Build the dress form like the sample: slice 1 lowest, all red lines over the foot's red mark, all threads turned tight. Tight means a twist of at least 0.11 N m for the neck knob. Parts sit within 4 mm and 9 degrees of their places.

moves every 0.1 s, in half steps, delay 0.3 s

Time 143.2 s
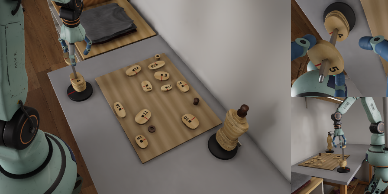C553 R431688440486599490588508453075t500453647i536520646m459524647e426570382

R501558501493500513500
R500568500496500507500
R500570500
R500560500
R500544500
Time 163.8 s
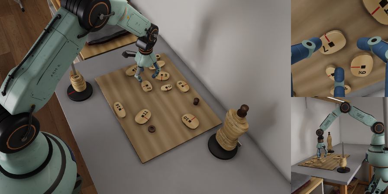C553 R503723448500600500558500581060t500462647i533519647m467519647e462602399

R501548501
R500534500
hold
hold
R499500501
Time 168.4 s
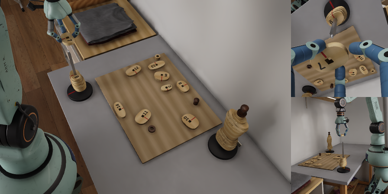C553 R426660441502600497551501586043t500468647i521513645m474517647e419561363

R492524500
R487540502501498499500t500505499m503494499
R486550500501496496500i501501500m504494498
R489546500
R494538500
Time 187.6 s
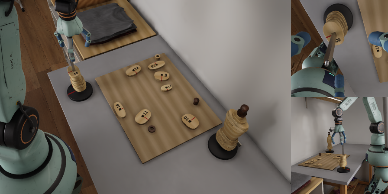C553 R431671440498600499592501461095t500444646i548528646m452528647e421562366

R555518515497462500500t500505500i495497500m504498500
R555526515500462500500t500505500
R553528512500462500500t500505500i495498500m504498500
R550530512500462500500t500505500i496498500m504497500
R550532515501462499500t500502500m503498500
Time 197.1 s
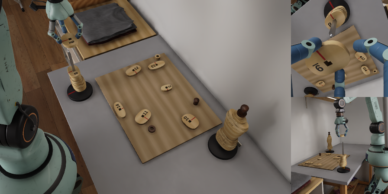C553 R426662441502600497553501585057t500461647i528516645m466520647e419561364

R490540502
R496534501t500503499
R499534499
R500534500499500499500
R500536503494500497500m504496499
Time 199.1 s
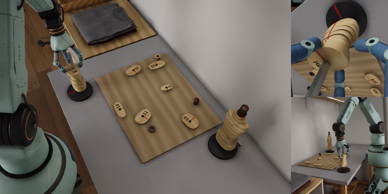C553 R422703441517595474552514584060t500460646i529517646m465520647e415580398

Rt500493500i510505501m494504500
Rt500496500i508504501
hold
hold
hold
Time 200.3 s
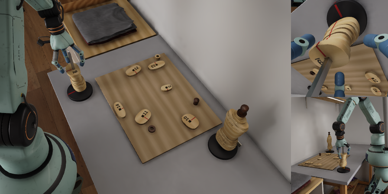C553 R422699442517595474552514584081t500451646i541524647m458525647e415576394

R503398494527500518500
R506398494524502515500
R524410490513506510500
R546424487503512506500t500494500i506503500m495503500
R575464481499518501500t500491500i508505500m492504500
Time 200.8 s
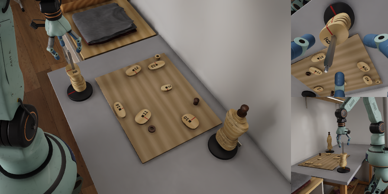C553 R422672441502600499551500586081t500451646i541524647m458525647e418563368

R596506473500522500500
R603524469500526500500
R603528469499526499500i502501500
R603530469499526499500
R604530470499526499500
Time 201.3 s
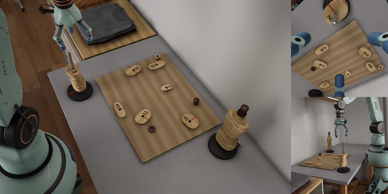C553 R440664436499600501563500577097t500443646i548528647m451528647e422561360

R604530470499526499500
R606532469499526499500
R603532469500526497500
R601530470500526497500
R604530470499526499500
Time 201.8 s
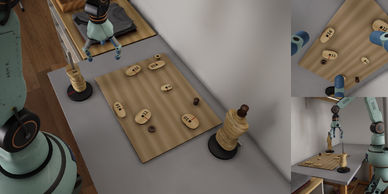C553 R468671427499600501581501559099t500443646i550529647m450528647e431563364

R604532470499526499500
R606532469500526497500
R606532469500526497500
R601530470499526499500
R601530470499526499500
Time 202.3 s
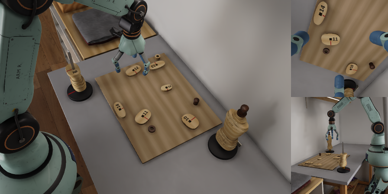C553 R496679418499600500593501538099t500443646i550529647m450528647e445569369

R603530469500526497500
R601530470500526497500
R603534469499526499500
R600538472500528500500
R593550473501530499500
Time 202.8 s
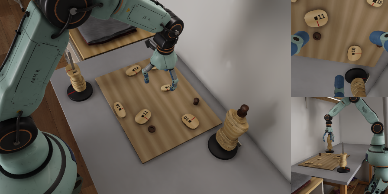C553 R524687409500600500599500514099t500443646i550529647m450528647e463580371

R585564476500530497500
R570580479500530497500
R556590485500530497500
R537588491500526497500
R521578495501520499500
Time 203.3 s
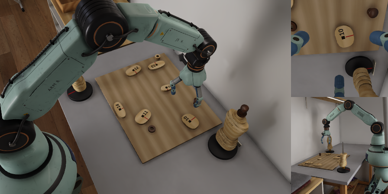C553 R549701402499600500599501487099t500443646i550529647m450528647e481598372

R510556498501514499500
R503536500500508500500
R500516500499504499500
hold
hold
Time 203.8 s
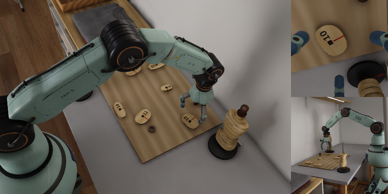C553 R557721399499600500595501468099t500443646i550529647m450528647e489611373

hold
R503512503
R504528504
R504548504
R503556503
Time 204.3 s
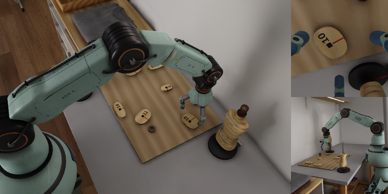C553 R557722399500600500594500466099t500443646i550529647m450528647e489612373

R501548501
R500532500
R500516500
hold
hold
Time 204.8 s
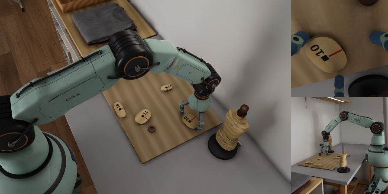C553 R558734400500600500594500466099t500443646i550529647m450528647e492621375

Rt500506500i496498500m504498500
hold
Rm504498500
Ri496498500m504498500
Rt500496500i496498500m499500500
Rt500498500i500500499m500499500
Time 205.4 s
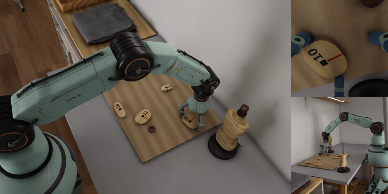C553 R558736400500600500594500466092t500447646i547527647m453527647e492621375

Rt500503500i497498500m504497500
Rt500506500i495497500m507496500
hold
Rt500506500i495497500m507495500
Ri496498499m506494499
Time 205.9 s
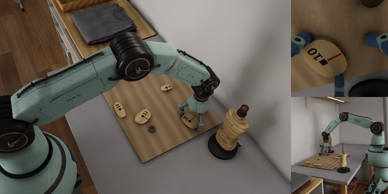C553 R558736400500600500594500466089t500447646i543525647m454527647e492621375

hold
Rt500506499m505493499
hold
hold
R500488500
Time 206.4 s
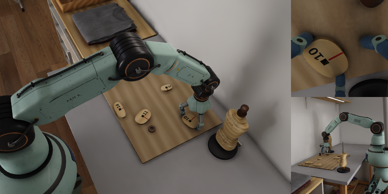C553 R558736400500600500594500466082t500448647i537522646m457527647e492621375

R499472499
R499450499
R499428499501498501500
R497406500501492501500
R496398501500484500500
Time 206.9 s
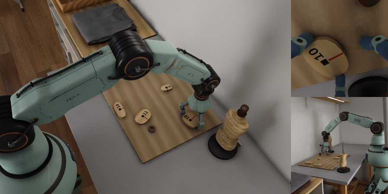C553 R558730400500600500594500466081t500448646i537522646m456527647e491617374

R493406502497474500500
R489422503499464501500t500506500m504492499
R480436506499462501500
R472444509500462500500
R462454510500462500500
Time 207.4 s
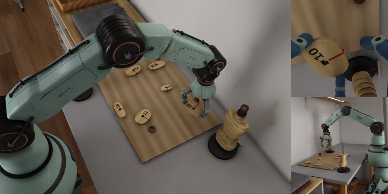C553 R556707400500600500598500482081t500448646i537522646m456527647e484602371

R452462512499462501500
R444470515499462501500
R437474519500462500500
R432478521500462500500
R431480519499462501500
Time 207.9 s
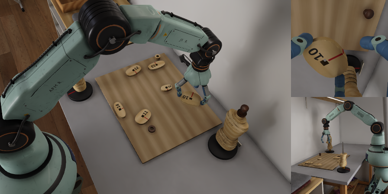C553 R547694403500600500598500518082t500448646i537522646m455526646e474590371

R432482518499464501500
R431480519500462503500
R430478521501462501500
R430480521500462500500
R431480519499462501500
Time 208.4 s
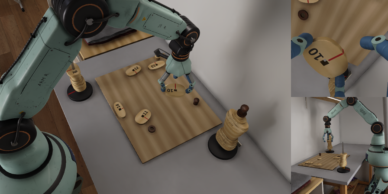C553 R528688409500600500586500551082t500448646i537522646m455526646e462579371

R434480519499464501500
R434480519500464500500
R434480519500462500500
R432480521499462501500
R432480521500464503500
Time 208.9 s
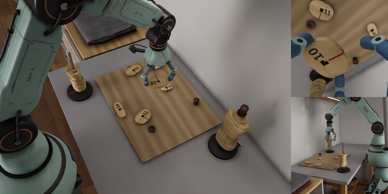C553 R509683414501600500562499578082t500448646i537522646m455526646e449571370

R431480519500462503500
R431480519500462500500
R431480519500462500500
R432480518499464501500
R432480518499464501500
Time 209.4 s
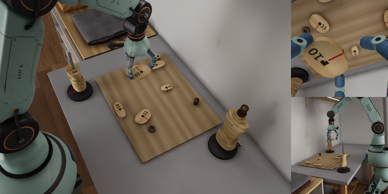C553 R491677420500600500530500595082t500448646i537522646m455526646e438566367

R432480521501462501500
R432480521501462501500
R430480521500462500500
R431480519499462501500
R432482518499462501500
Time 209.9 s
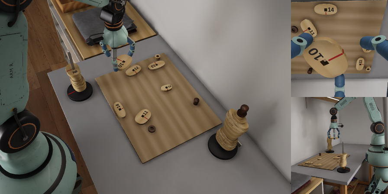C553 R472672425500600500495500600082t500448646i537522646m455526646e430563363

R434482519501464501500
R432482521501464501500
R431482519500462500500
R430482521500462500500
R430484521500462503500
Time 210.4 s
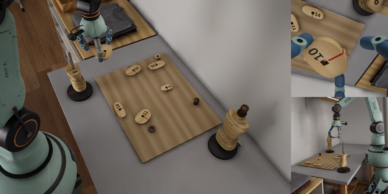C553 R451666431500600500457500590082t500448646i537522646m455526646e424561360

R431486519500462503500
R432486521500462500500
R431486519500464500500
R437488516499466501500
R449490515501472501500
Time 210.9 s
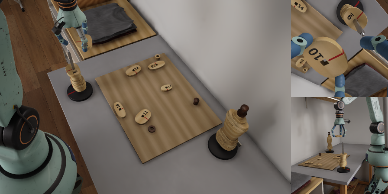C553 R434662436500600500430500572082t500448646i537522646m455526646e420560360

R465492510501480501500
R479496505500488500500
R492498503
hold
R500500500
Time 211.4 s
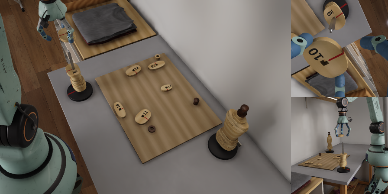C553 R421659440500600500414500551082t500448646i537522646m455526646e418560361

hold
hold
R500508494t500505500i501500500m505494500
R500518486
R501532473500498500500t500504500i502501500m504494500
R501542465500496500500
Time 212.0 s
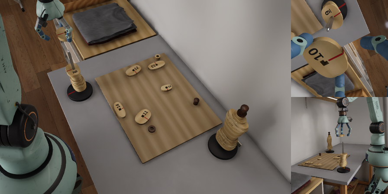C553 R420660440500600500414500550082t500448646i537522646m455526646e418560361

R500544469m504495500
R498540482
R500536492
R500532497
R500532500
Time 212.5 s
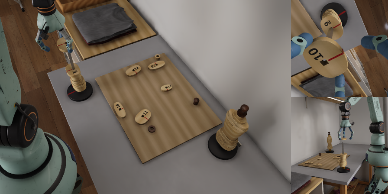C553 R420669433500600500413500549083t500448647i538522646m455527646e418560360

R499532501
R499538501504500493500
R499546499510500487500
R496548499511500483500
R497548500511500483500
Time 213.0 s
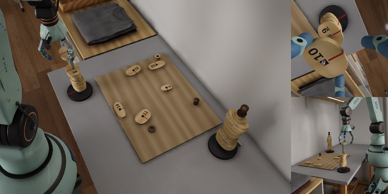C553 R420678433501600500413501549083t500448647i538522646m455526646e418561365

R497548500511500483500
R497550500511500483500
R497544500508500486500
R497538500507500490500
R497530500506500494500
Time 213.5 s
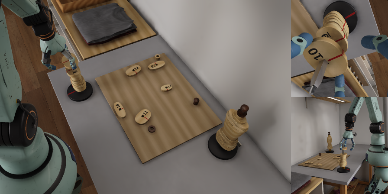C553 R420692433517598510414510550084t500448647i538522646m455526647e415564372

R499522501t500503500m503497500
R499512501t500501500m501499500
R499504501500498500500t500499500i501501500m499501500
Rt500497500i503502500m497502500
Rt500496500i505503500m495503500
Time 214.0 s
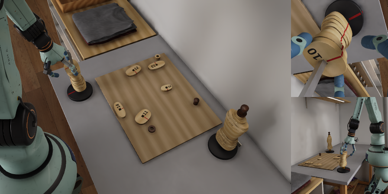C553 R420700433524596514415514550084t500447647i538522646m455526647e413566378

Rt500490500i514508501m492505500
Rm494504500
Rt500497500
hold
hold
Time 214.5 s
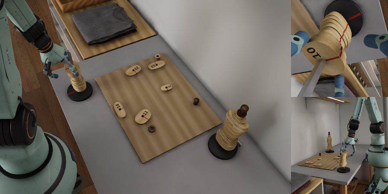C553 R419700433523596514414513549105t500437647i549529647m448530647e413566378

hold
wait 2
R500490500
R501474501499500501500
R503450500494500509500
R506428500489502517500
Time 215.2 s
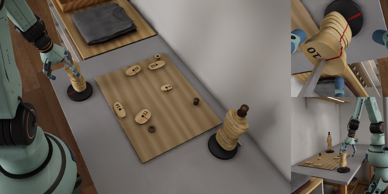C553 R419699433523596514414513549107t500438647i553531647m447531647e413566377

R506408500483502523500
R504394499482500527500
R504390499486498523500
R510394496490498516500t500508500i495497500m505497500
R541428484494494506500t500514500i490494500m510494500
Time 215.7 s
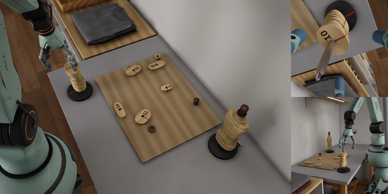C553 R420675433505600503413503549107t500438647i553531647m447531647e417561362

R575470469497492500500t500512500i490494500m510494500
R596506462499490499500t500507500i490494500m510494500
R596532462499488499500t500503500i496497500m504498500
R594550463499488499500t500503500i496497500m504498500
R593558465499488499500t500504500i497498500m503498500
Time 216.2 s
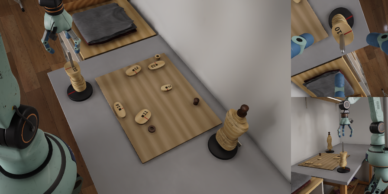C553 R433664427499600501410499544084t500451647i543525647m457525647e419559352

R587566465499488499500t500502500i496498500m504498500
R583572466500488497500t500503499i495498499m505497499
R580578466499488496500t500502500i497499500m503498500
R579578468499488496500t500501500i501501500m499500500
R579580468499488499500m498501500
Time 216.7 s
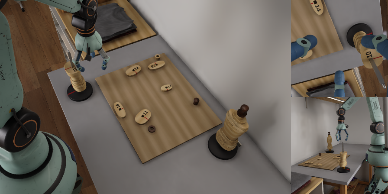C553 R457679417498600501406498533072t500455646i537522647m462522647e425561358

R577578469499488499500i502501500
R577578469500488497500
R576578468500488497500
R577578466500488497500
R576576468500488497500
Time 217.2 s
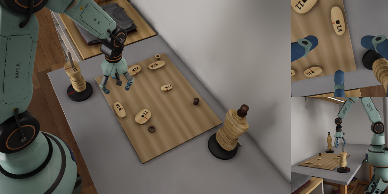C553 R480702408499600501402499521073t500456646i538522647m461522646e442568370

R569570472499490499500
R556558477499492499500
R539542482500494497500
R523524491500496497500
R510512496
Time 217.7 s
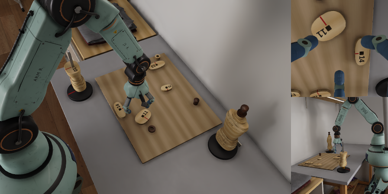C553 R497719401499600500401499513073t500456646i538522647m461522646e461581375

hold
hold
hold
R500514497
R500530497500498500500
R500546497
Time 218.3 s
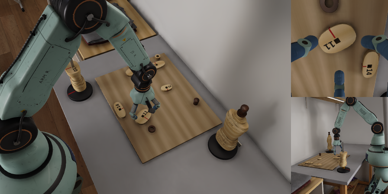C553 R500722399500600500401500511073t500456646i538522647m461522646e464583376

R501554499500498500500
R500548500
R500532500
R499514499
R499504499
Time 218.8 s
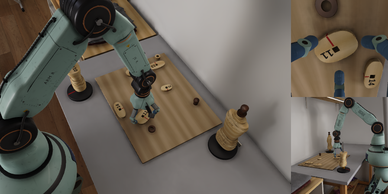C553 R500732399500600500400500510073t500456646i538522647m461522646e470591380

hold
Rt500505500i496497500m505497500
Rm509495500
Rt500505500i496497500m505497500
Rt500505500i496498500m504498500
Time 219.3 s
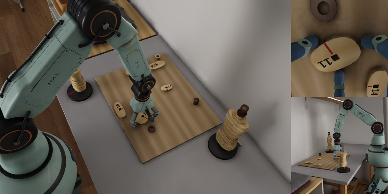C553 R500735398500600500400500510069t500458647i537521647m463521646e471592380

Rt500501500i499500500m501500500
Rt500504499i495497499m506497499
Rt500505499i493496498m508495498
hold
Rt500505499
hold
Ri494497499
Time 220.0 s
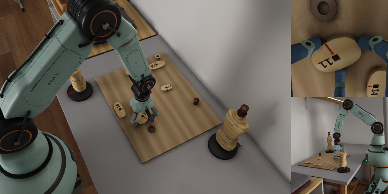C553 R500735398500600500400500510061t500461647i534519646m468519646e471592380

R500498500
R500488500
R500474500
R500450500
R497428500500502500500
R487412507500510500500m506495499
